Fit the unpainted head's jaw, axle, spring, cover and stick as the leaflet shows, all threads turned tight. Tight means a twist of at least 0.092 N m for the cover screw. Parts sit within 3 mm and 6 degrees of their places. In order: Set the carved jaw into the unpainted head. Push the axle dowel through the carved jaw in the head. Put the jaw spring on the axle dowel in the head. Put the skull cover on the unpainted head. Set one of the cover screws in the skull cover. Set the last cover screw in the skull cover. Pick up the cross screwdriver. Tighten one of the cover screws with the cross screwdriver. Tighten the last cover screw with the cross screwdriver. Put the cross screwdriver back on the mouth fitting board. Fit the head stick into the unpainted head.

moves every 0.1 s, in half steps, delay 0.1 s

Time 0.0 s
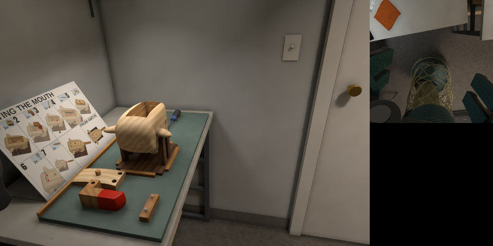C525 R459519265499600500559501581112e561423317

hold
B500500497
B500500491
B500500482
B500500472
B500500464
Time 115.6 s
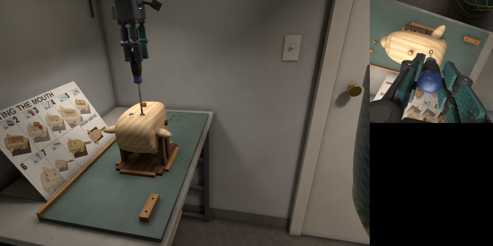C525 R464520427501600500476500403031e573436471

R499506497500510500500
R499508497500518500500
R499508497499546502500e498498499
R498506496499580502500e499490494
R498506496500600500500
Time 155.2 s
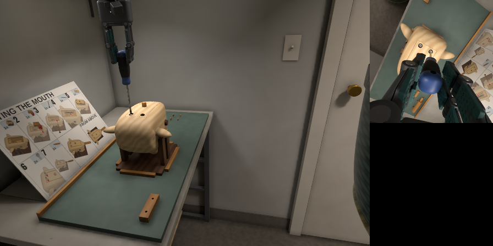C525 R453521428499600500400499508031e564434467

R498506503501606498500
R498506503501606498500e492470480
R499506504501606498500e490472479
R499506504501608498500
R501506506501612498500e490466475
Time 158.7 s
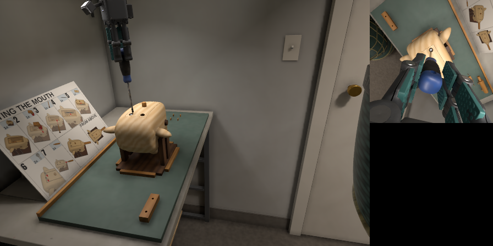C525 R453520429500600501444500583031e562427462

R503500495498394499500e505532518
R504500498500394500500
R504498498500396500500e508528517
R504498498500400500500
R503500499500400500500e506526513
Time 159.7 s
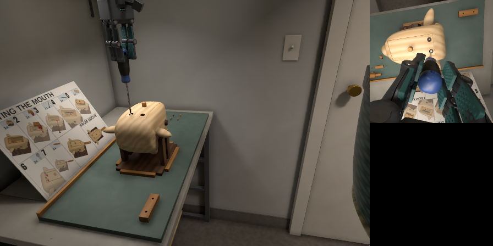C525 R454520428500600500445500416031e565441471

R500500500500468500500
R499498497500492500500
hold
hold
R500500500500502500500
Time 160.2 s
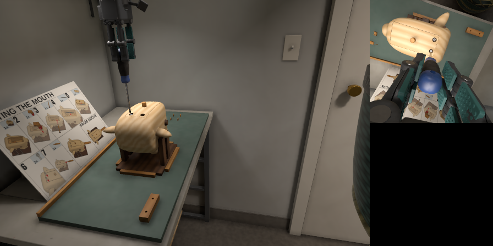C525 R454520429500600500477500403031e566444472

R500502500500504500500
R501504498498504499500
R499506497500504500500
R499506497500508500500
R499508497500514500500
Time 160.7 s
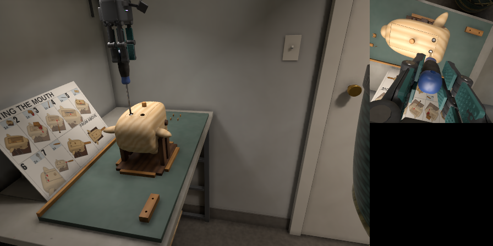C525 R455521429500600500474500403031e565444472

R499508497501540503500
R498508496501576503500e499492497
R498506496500598500500e497488493
R497506498500604500500
R497506498500606500500e495480490
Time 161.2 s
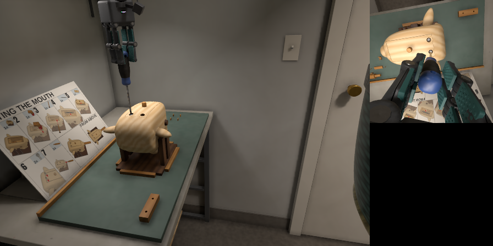C525 R454521428500600500430500429031e565441470

R497506498502604501500
R497506501503604499500e492478487
R496506502501604498500
R496506502501604498500
R498506503501604498500e490472482
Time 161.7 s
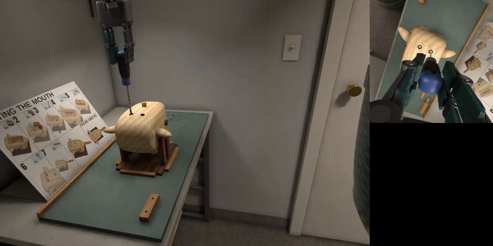C525 R453521428499600500402499519031e564435467

R499506502501606498500e491478485
R499506504501608498500
R499506504501608498500e490468479
R499506504502608497500
R501506506501610496500e488468475
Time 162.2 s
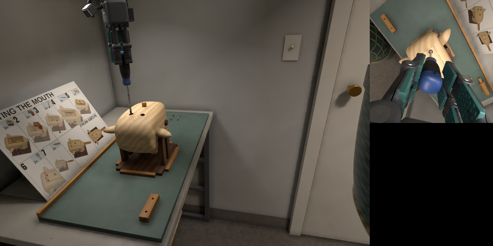C525 R452521429499600500463500593031e562427463

R501506506501610498500
R504506505501610498500e491464470
R504506505501610498500
R505506503501610498500e489460466
R505506503502610497500
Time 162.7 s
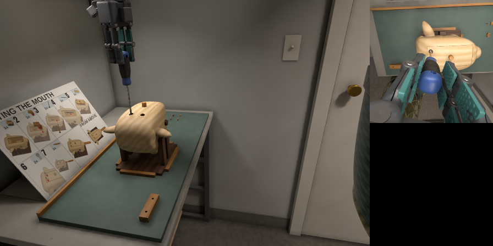C525 R453521430499600499562501579031e561417455

R506506502502612497500e484454456
R506506502502614497500
R506506502502614497500e481452445
R506506502504602498500
R504504501504558498500e486474467
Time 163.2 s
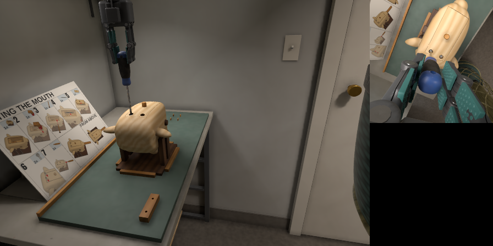C525 R454522431499600499599501485031e558405444

R502504501502518497500
hold
R502504504501500498500
R504502501
R503492499
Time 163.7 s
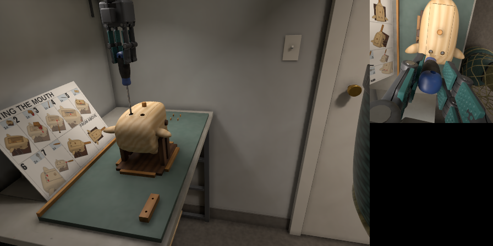C525 R454522431499600499592500460031e557402440

R500486500502486497500
R497488501501446498500
R496496499500410500500e514540545
R497500498498394499500
R496502499498392499500e512548548
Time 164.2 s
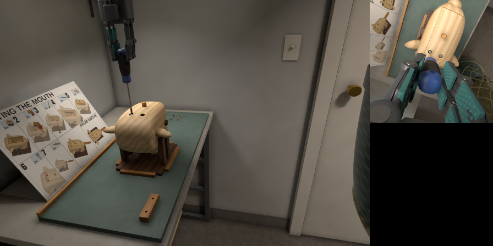C525 R454520431500600500600500497031e559405444

R493500496500392500500e511548545
R495498492500394500500e508544539
R498498492498396499500e507540533
R497500493497392501500
R499502494499394502500e505540529
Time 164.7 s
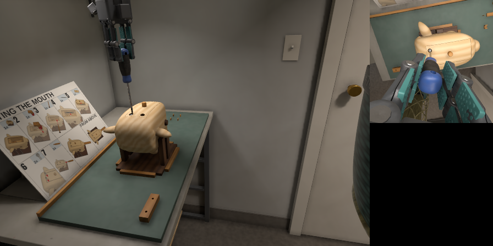C525 R453520430500600501555499583031e561417456

R499500494500394500500
R500498493500392500500e504536524
R501498491498394499500
R502498494500394500500e506534520
R503500495500394500500
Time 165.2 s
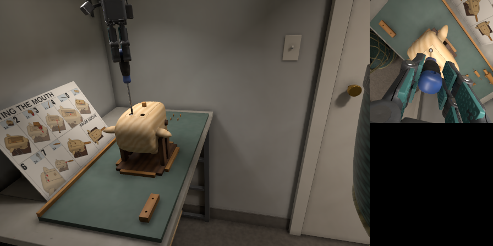C525 R452520429500600500458500591031e562427462

R505500496500394500500e504532519
R503500495498394499500
R502500497498396499500e505528515
R504500498500398500500
R504498501500398500500e507526514
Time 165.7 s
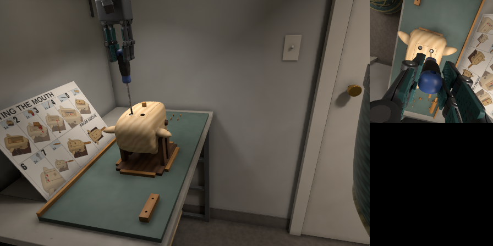C525 R453520428500600500401500513031e564435467

R504498501500398500500
R503500499498400499500e504524512
R503498499498398499500
R502500501500398500500e502526511
R502498501500400500500
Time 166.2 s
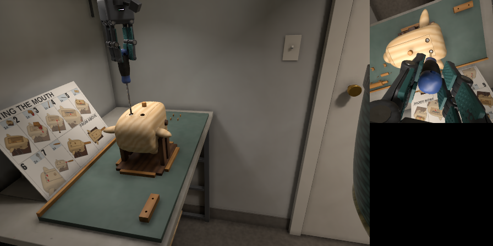C525 R454520428500600500433500426031e565441471

R502500501500432500500
R500498500500474500500
hold
R499498497
hold
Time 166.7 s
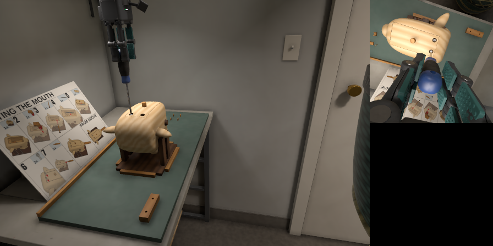C525 R455520429500600500477500403031e565444472

hold
R501504498500504500500
R499510497500508500500
R499512497499512502500
R499510497499522502500e499506502
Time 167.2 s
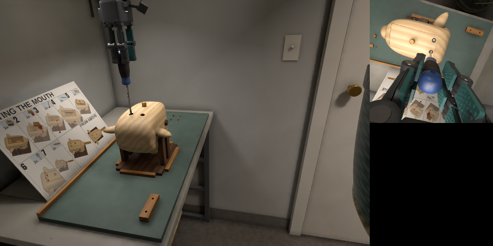C525 R455521429500600500473500404031e565444472

R498506496500554500500e498498499
R498506496500588500500
R496506495500602500500e497480491
R498506496502604501500
R497506498500606500500e495482490
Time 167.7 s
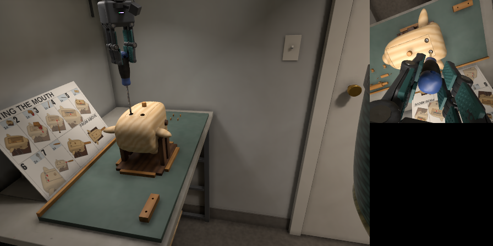C525 R454522428500600500419500442031e565442471

R496506499500606500500
R496506499501604498500e493480488
R497506501501604498500
R496506502501604498500e493476486
R498506503501604498500
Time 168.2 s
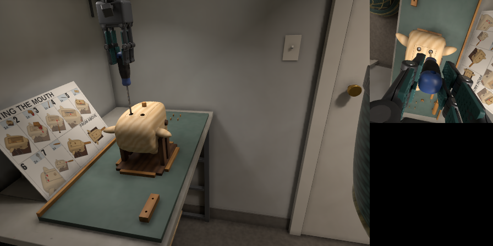C525 R453522428499600500407499536031e563435467

R498506503501606498500e491474485
R498506503501604498500
R499506504501604498500e492472480
R499506504501608498500
R501506506501608498500e491468477
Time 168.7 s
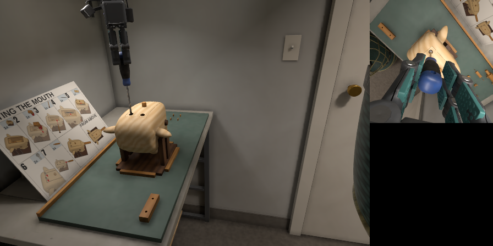C525 R452522429499600500479500598031e562428463

R501506506499610497500
R504506505501610498500e491464473
R505506503501610498500
R505506503501610498500e489460466
R503506502502610497500
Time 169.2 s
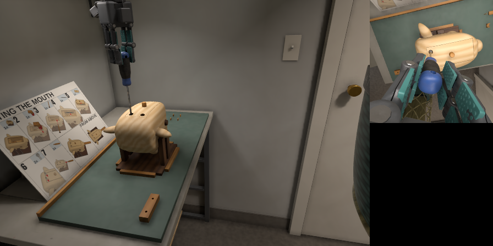C525 R453522430499600499574501568031e561418456

R503506502502610497500e484458459
R506506502501610498500
R506506502501610498500e482452450
R506506502501592498500
R503506499504548498500
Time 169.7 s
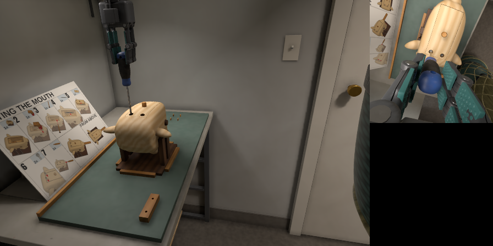C525 R454522431499600499596501472031e558406445

R502504501504514498500
Re496502499
hold
R502504501
R501500498
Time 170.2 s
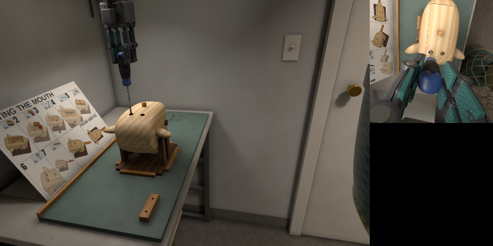C525 R454522431499600499592500460031e557403443

R499492497
R498486499501480498500
R497488501501438498500e510524528
R497496501500404500500e513544546
R496502499498394499500
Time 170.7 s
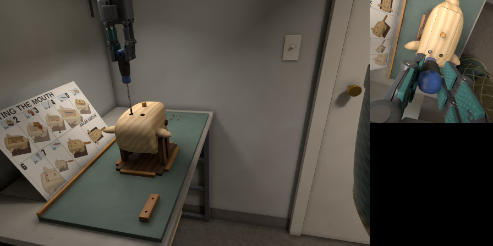C525 R454520431500600500600500491031e558405444

R495502497498394499500e510546543
R494498494500394500500
R497498493500394500500e509544537
R499498494497394501500
R499502494497392501500e506542530
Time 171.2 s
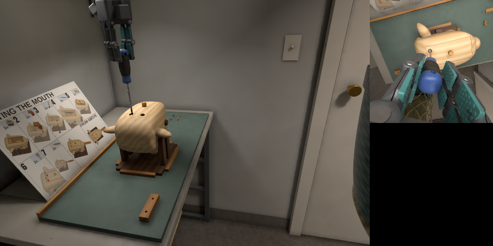C525 R452520430500600500561500580031e561417455

R498500496500392500500
R500500493500394500500e504534524
R499498490500394500500
R502498494500394500500e503534521
R503500495498394499500
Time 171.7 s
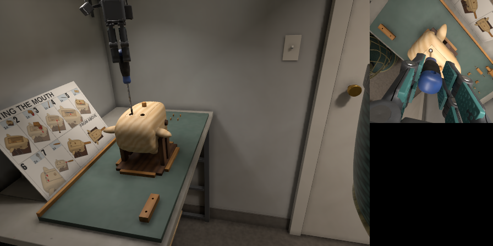C525 R452520429500600500463500593031e562426462

R503500495498394499500e505532518
R503500495500394500500
R503498495500394500500e506528516
R503498495499396502500
R503500499500398500500e506528516
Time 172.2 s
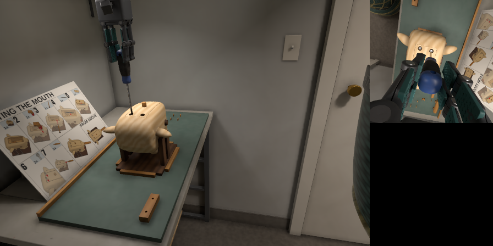C525 R453520428500600500402500518031e563435467

R504500501498400499500
R503500499498398499500e504524512
R503500499500398500500
R503498499500398500500e505522510
R502498501500400500500
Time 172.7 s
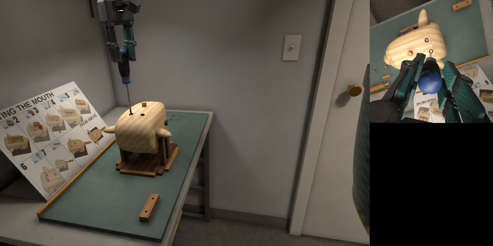C525 R454520428500600500429500429031e565441471

R503500502500406500500e505518508
R500498500500442500500
R501500498500480500500
hold
hold
